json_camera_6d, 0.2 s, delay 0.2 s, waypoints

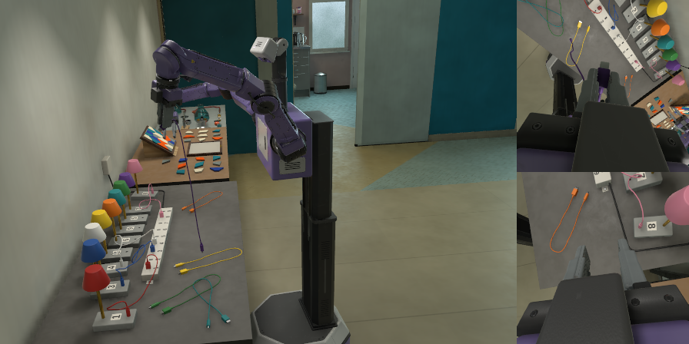R -455 -186 2324, 9 94 -32, -99 10 0, 40. L -290 -155 1402, -18 83 53, -68 -49 54, 16. Base. Camera 1757, -4 -93 -36
{"right": {"position": [-0.455, -0.186, 2.324], "rotation": [-0.037, -0.320, -0.947, -0.995, 0.101, 0.005], "gripper": 0.040}, "left": {"position": [-0.290, -0.155, 1.402], "rotation": [-0.707, 0.268, -0.655, -0.684, -0.493, 0.537], "gripper": 0.016}, "base": [0.000, 0.000, 0.000]}

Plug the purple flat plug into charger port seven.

{"right": {"position": [-0.455, -0.186, 2.324], "rotation": [-0.037, -0.320, -0.947, -0.995, 0.101, 0.005], "gripper": 0.040}, "left": {"position": [-0.289, -0.155, 1.403], "rotation": [-0.707, 0.268, -0.654, -0.684, -0.493, 0.537], "gripper": 0.000}, "base": [0.000, 0.000, 0.001]}
